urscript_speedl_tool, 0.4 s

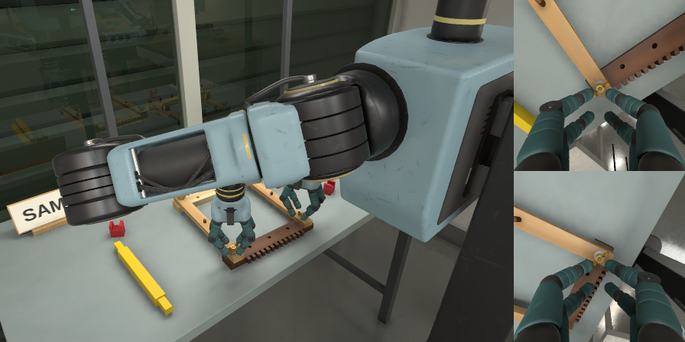R 117 570 782, -1 100 1, 89 1 -46, 15, tips 18 -15 131, 19 15 131, -19 15 131, -19 -15 130. L -51 569 650, 0 100 0, 100 0 4, 15, tips 19 16 131, 19 -15 131, -19 -15 131, -19 15 131. Base. Camera 641, 0 50 86, 100 -1 0

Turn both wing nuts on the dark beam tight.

speedl(in_tool([0.017, 0.036, 0.001, 0.00, 0.00, -1.98]), a=5) # right
rq_move(221) # right
set_thumb([0.000, 0.000, 0.000]) # right
set_index([0.000, 0.000, 0.000]) # right
set_middle([0.000, 0.000, 0.000]) # right
set_ring([0.000, 0.000, 0.000]) # right
speedl(in_tool([0.014, 0.034, 0.000, 0.00, -0.01, -1.96]), a=5) # left
rq_move(222) # left
set_thumb([0.000, 0.000, 0.000]) # left
set_index([0.000, 0.000, 0.000]) # left
set_middle([0.000, 0.000, 0.000]) # left
set_ring([0.000, 0.000, 0.000]) # left
set_base([0.000, 0.000, 0.000])
